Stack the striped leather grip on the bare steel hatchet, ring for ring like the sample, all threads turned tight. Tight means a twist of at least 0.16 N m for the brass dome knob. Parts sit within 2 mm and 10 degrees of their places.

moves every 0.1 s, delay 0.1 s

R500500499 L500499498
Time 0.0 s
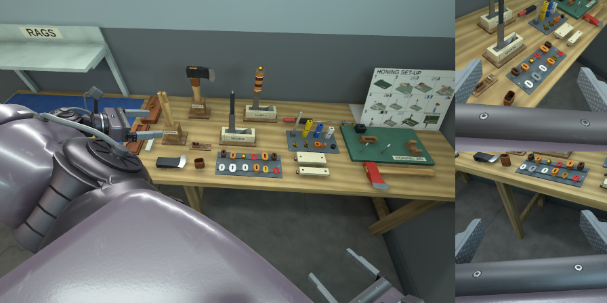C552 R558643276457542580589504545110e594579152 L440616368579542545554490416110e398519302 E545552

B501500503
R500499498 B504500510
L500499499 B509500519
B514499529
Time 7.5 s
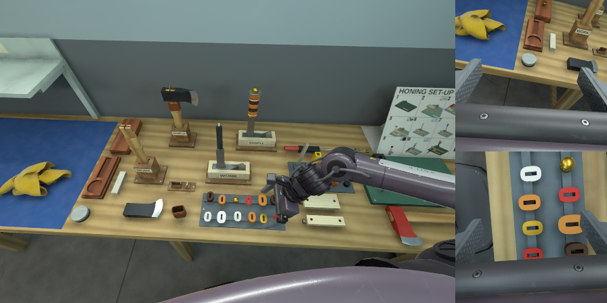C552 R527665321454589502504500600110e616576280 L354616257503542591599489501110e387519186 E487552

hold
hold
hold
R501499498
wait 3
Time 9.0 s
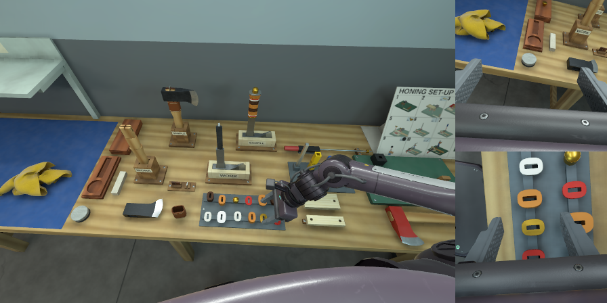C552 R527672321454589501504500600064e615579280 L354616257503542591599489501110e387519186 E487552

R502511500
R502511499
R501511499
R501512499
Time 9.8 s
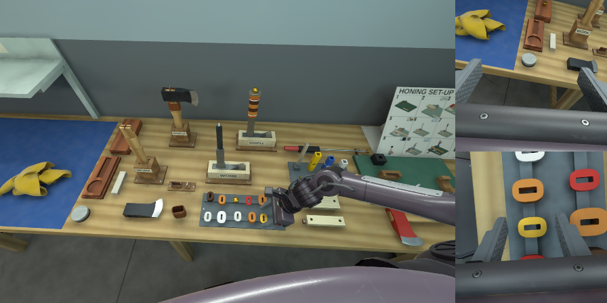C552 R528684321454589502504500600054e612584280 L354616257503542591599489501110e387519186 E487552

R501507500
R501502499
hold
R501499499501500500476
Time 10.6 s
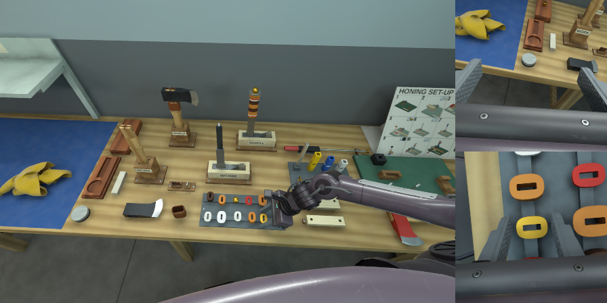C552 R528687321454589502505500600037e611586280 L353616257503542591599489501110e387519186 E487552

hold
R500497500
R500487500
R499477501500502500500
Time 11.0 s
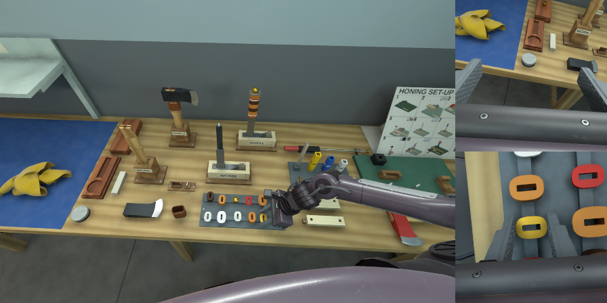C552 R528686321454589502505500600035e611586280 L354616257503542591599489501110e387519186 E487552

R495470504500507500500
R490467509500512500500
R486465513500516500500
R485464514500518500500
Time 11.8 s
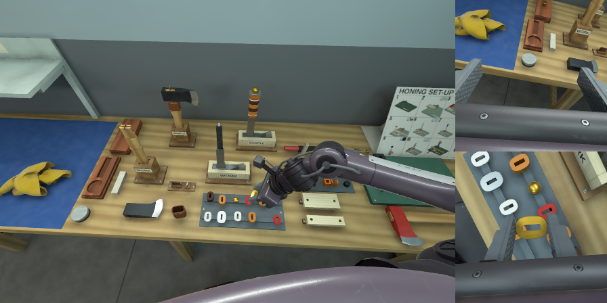C552 R517656330459589521545500589035e612581283 L354616257503542591599489501110e387519186 E487552

R485462515500519500500
R485463515500519500500
R485463514500519500500e473504532
R485463513500519500500e471491539
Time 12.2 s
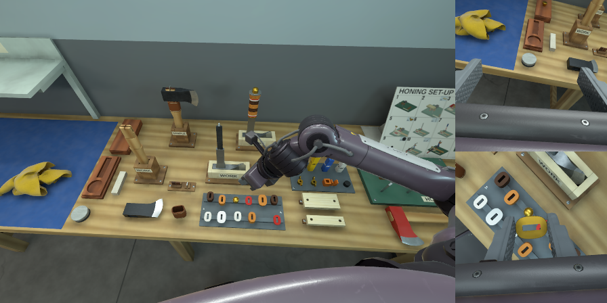C552 R510639337466589532569500572035e606584291 L354616257503542591599489501110e387519186 E487552

R488467512500517500500e473482537
R490472510500514500500e477473533
R490474509499513500500e480461532
R490473509499514500500e478448531
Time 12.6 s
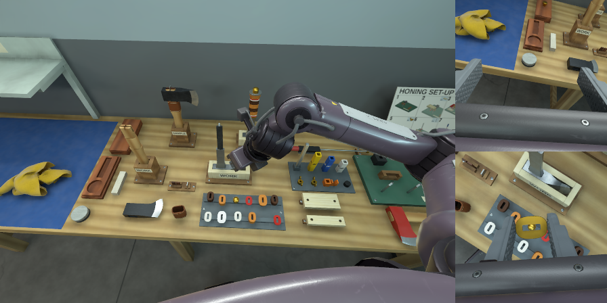C552 R504626342475589539584500554035e595577307 L354616257503542591599489501110e387519185 E487552

R491472510500514500500e476443525
R490471512500515500500e474445521
R488472516500517500500e468447516
R486477521500519500500e464452512
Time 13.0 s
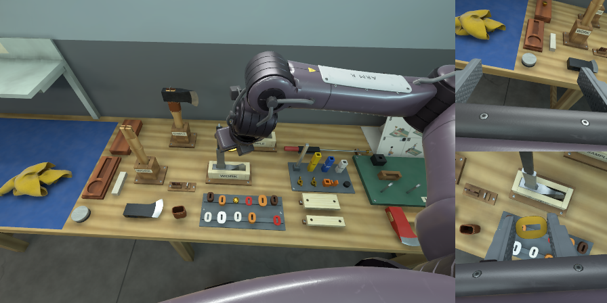C552 R499614348485589543594500534035e584553318 L354617257503542591599489501110e387519185 E487552

R485484526500519500500e460463509
R486492528500518500500e462473506
R488498527501516501500e464477503
R491502521501512501500e471480500
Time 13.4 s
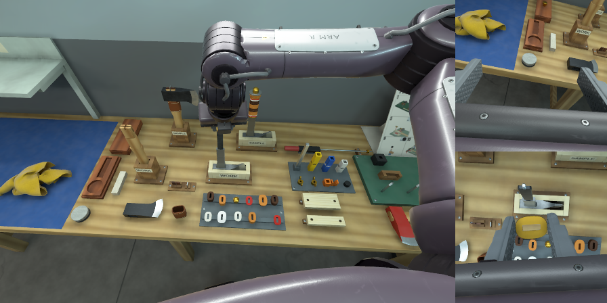C552 R493608358497589545600499509035e568536322 L354616257503542591599489501110e387519185 E487552

R495507512501507500500e479489500
R499509505e487495500
R501505501500501500500e494498500
Re498499500
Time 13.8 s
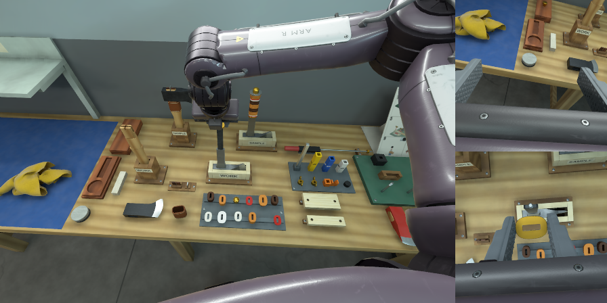C552 R490612365502589546600499496035e559530322 L354616256503542591599489501110e387519185 E487552

hold
hold
hold
R502500509e497496499
R502502518501500501500e494493498
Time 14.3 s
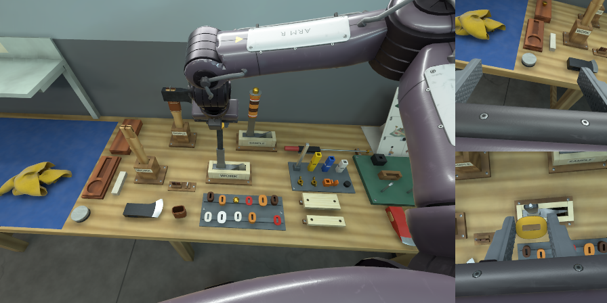C552 R490612365502589546600500496035e558530322 L354616256503542591599489501110e387519185 E487552

R502503516e495497499
R502505509
R501508504
R502511500
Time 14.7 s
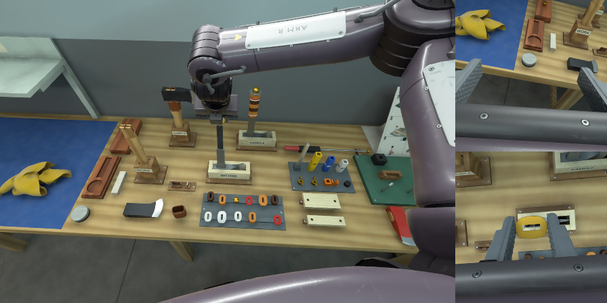C552 R490613371502589546600500496035e557528321 L354616256503542591599489501110e387518185 E487552

R502512498
R501514499
R501520499
R501527499
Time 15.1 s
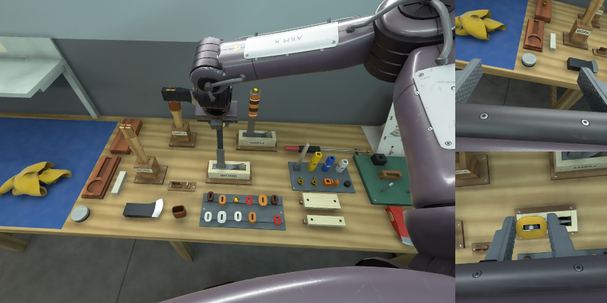C552 R490619372502589547600500496035e556531322 L354616256503542591599489501110e387518185 E487552

R501533499
R501537499
R501537499
R501535499
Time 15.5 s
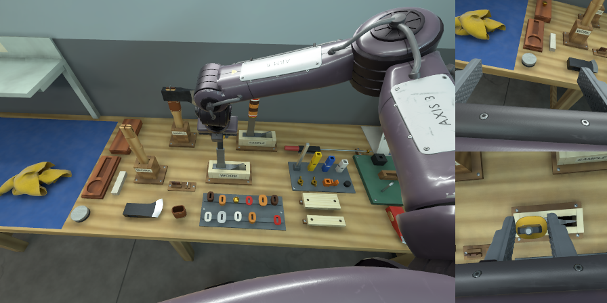C552 R490631371502589546600500496035e554539324 L354616256503542591599489501110e387518185 E487552

R501527499
R501519499
R501509499
hold
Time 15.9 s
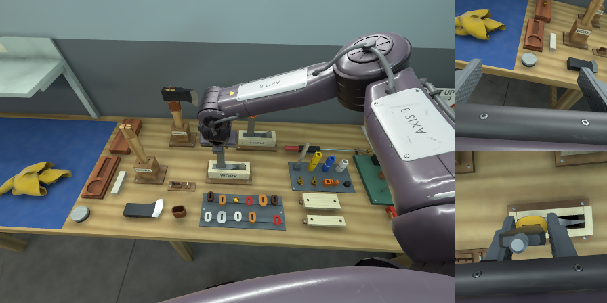C552 R490646371502589546600500496035e552546325 L354616256503542591599489501110e387518185 E487552

hold
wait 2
R502498499
hold
hold
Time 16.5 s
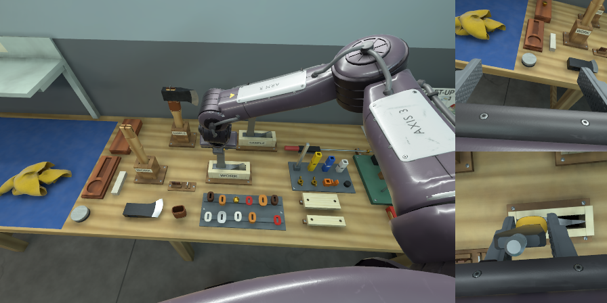C552 R490647371502589547600500496035e552547325 L354616256503542591599489501110e387518185 E487552

hold
R501499499500501500513
hold
hold
hold
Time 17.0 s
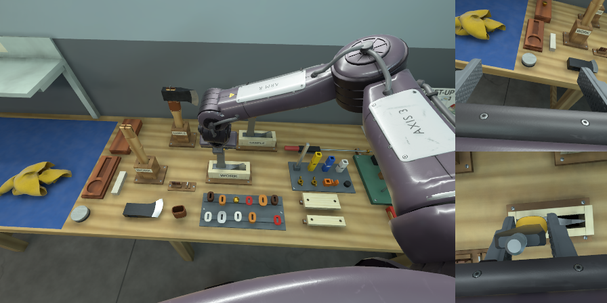C552 R491646371502589546600500495037e552547325 L354616256503542591599489501110e387518185 E487552

hold
hold
R501499494500498500500
R500498486500496500500
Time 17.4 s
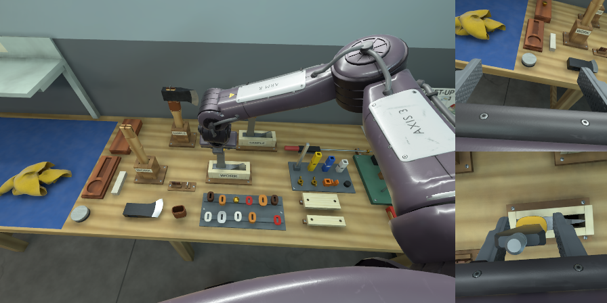C552 R491646371502589546600500495048e552547325 L354616256503542591599489501110e387518185 E487552

R501498478500494500500
R502499472500490500500
R505503473500486500506
R509509482500483500500
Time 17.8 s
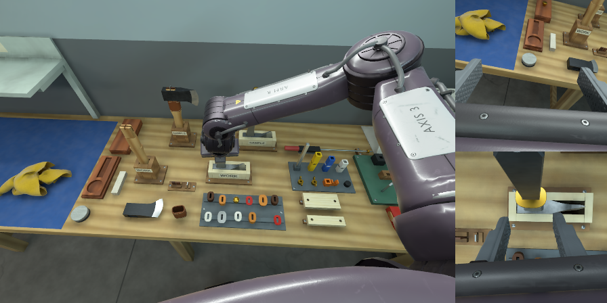C552 R491646361496589546600500508048e556545325 L354616256504542591599489501110e388518185 E487552

R511513488500482500500
R512513490500483500500
R512513490500483501500e527509496
R511513490500482501500e531513493
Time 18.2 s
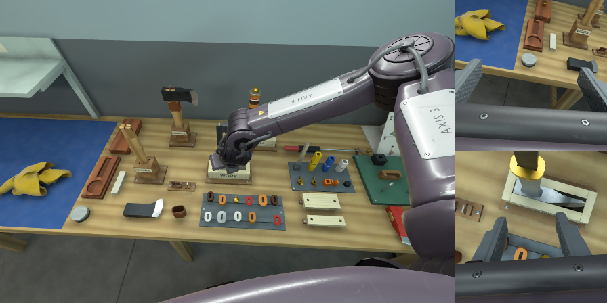C552 R495652356484589544594500534054e566545324 L354616257504542591599489501110e387518185 E487552

R512513490500482500500e529514492
R512513491500482500500e527514491
R511514490500482500500e526516490
R512514489500482500500e525515489
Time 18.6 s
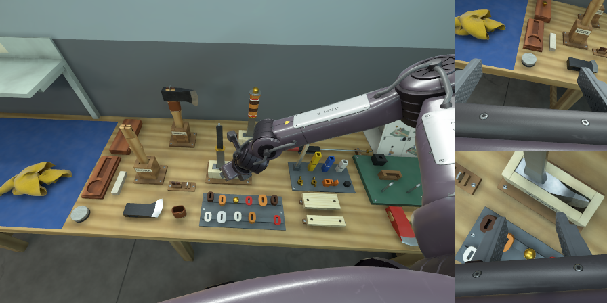C552 R500658352473589538581500559054e579551320 L354616257504542591599489501110e387519185 E487552

R512513490500482500500e522512489
R512513490500482500500e519512489
R512513490500482500500e518512489
R512513489500482500500e514508491
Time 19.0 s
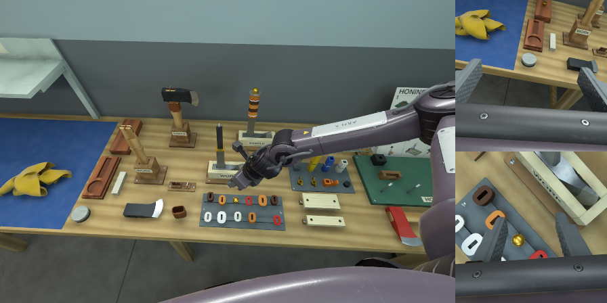C552 R504665348464589529562500578054e589557315 L354616257504542591599489501110e387519185 E487552

R512513489500482500500e509507493
R512514489500482500500e509507493
R513514489500482500500e508509493
R513513489500482500500e506505495
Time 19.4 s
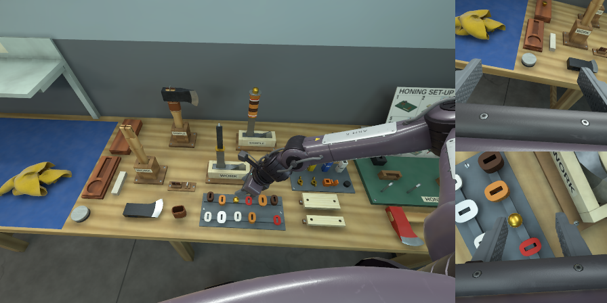C552 R509671343458589518538500593054e594561311 L354616257504542591599489501110e387519185 E487552

R513512490500483500500e504506496
R511512491500484500500e502508497
R510510492500487500500
R508507494499491500500
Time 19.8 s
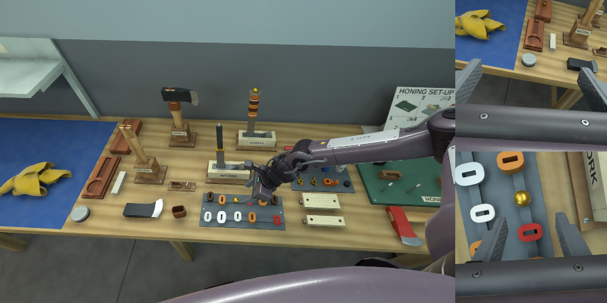C552 R514676339455589506513500599054e596564309 L354616257503542591599489501110e387519185 E487552

R505503496499495500500
R502501498500498500500
hold
hold
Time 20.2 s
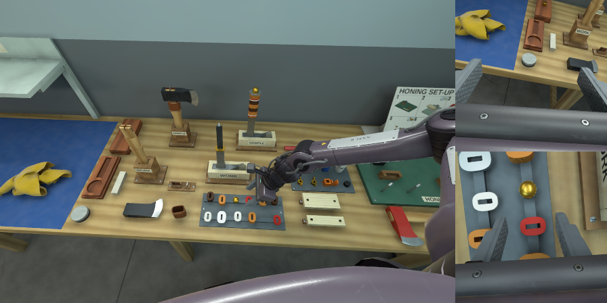C552 R516678338454589503507500600054e596564309 L354616257503542591599489501110e387519185 E487552

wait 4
R501500500
hold
hold
hold
R501506499500499501500
R500512499501498501500
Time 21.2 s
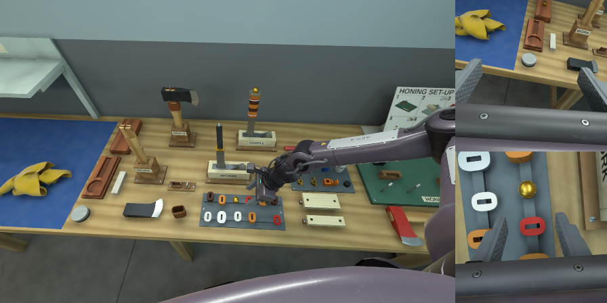C552 R516678338454589503506500600054e596564309 L354616257503542591599489501110e387519185 E487552

R500514499
R501513499500499500500
R502512499
R501509499
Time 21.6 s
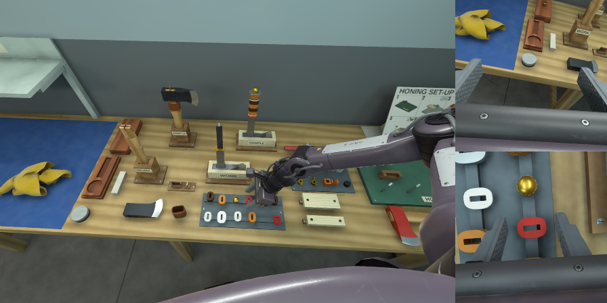C552 R516685338454589502504500600054e593568310 L354616257503542591599489501110e387519185 E487552

R501505499
hold
hold
R501499500500500500476
hold
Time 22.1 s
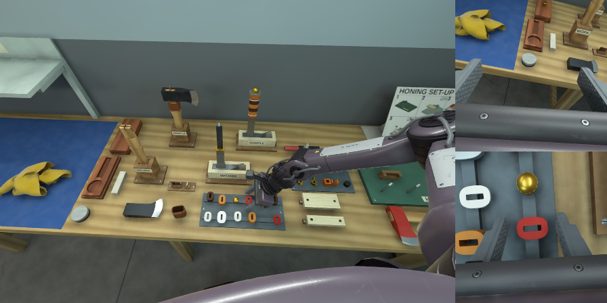C552 R515687338454589502504500600054e592569311 L354616257503542591599489501110e387519185 E487552

hold
R501500499
hold
hold
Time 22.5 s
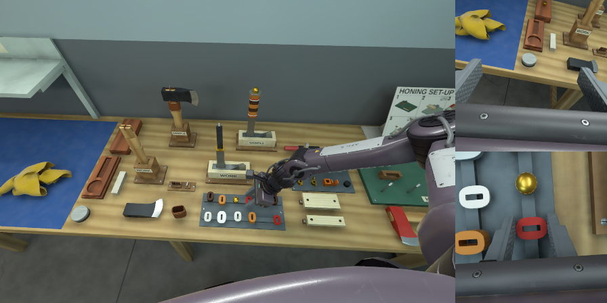C552 R516687338454589502504500600035e592569311 L354616257503542591599489501110e387519185 E487552

R501498499
R501488500
R499477501500502500500
R496470503500507500500
R493467506500512500500
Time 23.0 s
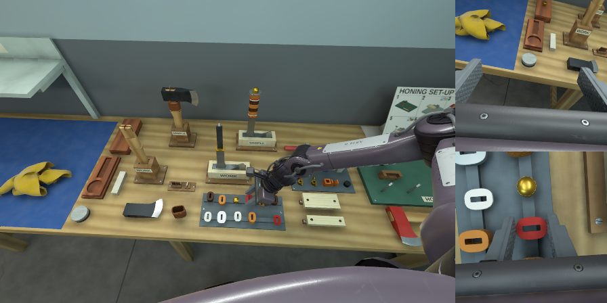C552 R515682338454589502506500600035e594567310 L354616257504542591599489501110e387519185 E487552

R491465509500516501500
R490464509500518501500
R490463509500519500500e502487500
R489463510500519500500
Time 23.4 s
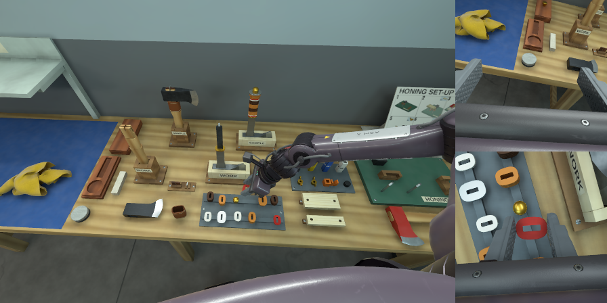C552 R512669341455588511525500597035e599562308 L354616257503542591599489501110e387519185 E487552

R489464510500519500500
R490464509500519500500
R491463509500519500500
R491463509500519500500
